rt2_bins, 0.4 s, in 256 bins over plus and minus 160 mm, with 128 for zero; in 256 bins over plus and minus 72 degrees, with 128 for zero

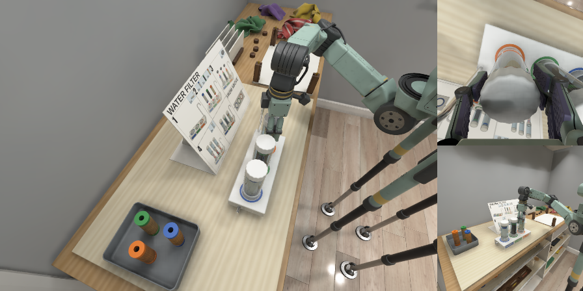R 529 293 157, 0 0 -100, -58 81 0, 69. Base. Camera 361 744 685, 39 -44 -81, -77 -64 -2

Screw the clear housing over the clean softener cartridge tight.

0 128 128 128 128 128 152 153 128 128 128
